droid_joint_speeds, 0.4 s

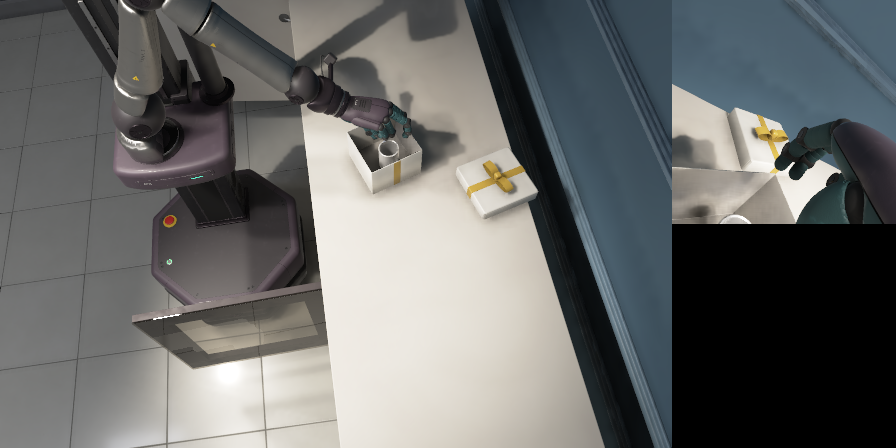R joints -96 23 -17 114 17 -15 -7, 158 551 623, 13 35 -93, 28 89 37, 59, tips 15 9 124, 24 83 125, 6 84 125, -10 40 65, -22 39 59. Torso joints 579. Camera 927 432 1706, -46 -2 -89, 12 99 -9

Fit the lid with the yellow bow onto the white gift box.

[0.97, 0.30, 0.88, -0.46, -1.10, -0.06, 0.13, 0.38, 0.000, 0.000, 0.000, 0.000, 0.000, 0.000, 0.000, 0.000, 0.000, 0.000, 0.000, 0.000, 0.000, 0.000, 0.000, 0.000]
